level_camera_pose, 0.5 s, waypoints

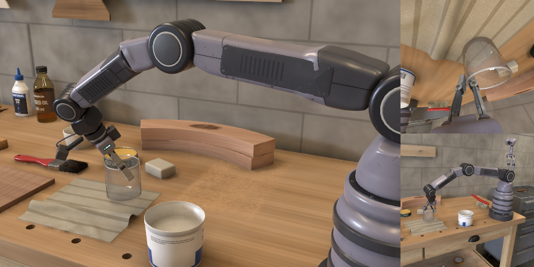R -163 426 928, 45 86 22, -43 0 90, 5. Camera 512, 0 34 94, 100 0 0
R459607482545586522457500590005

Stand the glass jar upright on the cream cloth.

R459609482545586522457499590000
